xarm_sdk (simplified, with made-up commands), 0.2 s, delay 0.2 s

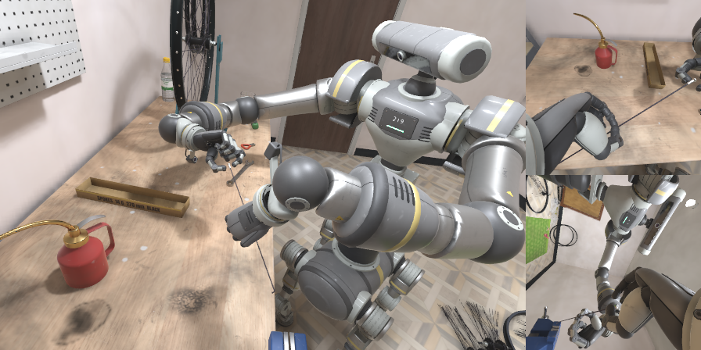R 601 -174 1090, 36 90 -26, -80 44 40, 5, tips 14 27 91, 15 52 92, 5 36 62, -8 34 56, -18 33 50. L 645 -54 1045, -59 -32 -74, -79 42 45, 0, tips 15 -33 90, 17 -43 92, 5 -37 57, -8 -34 51, -18 -34 47. Camera 938 215 1413, -64 -55 -54, -71 69 13
right.set_servo_cartesian([600.8, -174.0, 1089.9, 122.6, 61.6, -172.4])
right.set_gripper_position(48)
right.move_thumb(14.5, 26.9, 90.5)
right.move_index(14.8, 51.6, 92.1)
right.move_middle(5.1, 36.5, 62.2)
right.move_ring(-8.2, 33.8, 55.6)
right.move_little(-17.6, 32.8, 50.2)
left.set_servo_cartesian([644.6, -54.2, 1045.4, 148.9, -29.9, -101.1])
left.set_gripper_position(0)
left.move_thumb(15.3, -33.0, 90.5)
left.move_index(16.8, -42.9, 91.6)
left.move_middle(5.5, -36.6, 57.4)
left.move_ring(-8.2, -34.4, 50.9)
left.move_little(-18.1, -33.9, 46.5)

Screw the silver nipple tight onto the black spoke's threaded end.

right.set_servo_cartesian([599.0, -173.6, 1088.6, 237.1, 60.5, -51.3])
right.set_gripper_position(49)
right.move_thumb(14.6, 27.0, 90.5)
right.move_index(14.8, 51.4, 92.0)
right.move_middle(5.0, 36.9, 61.9)
right.move_ring(-8.2, 33.8, 55.1)
right.move_little(-17.4, 32.9, 50.4)
left.set_servo_cartesian([644.6, -54.1, 1045.4, 148.9, -30.0, -101.1])
left.move_thumb(16.0, -34.9, 89.7)
left.move_index(17.0, -40.9, 90.4)
left.move_ring(-8.3, -34.6, 51.1)
left.move_little(-17.9, -33.9, 46.5)
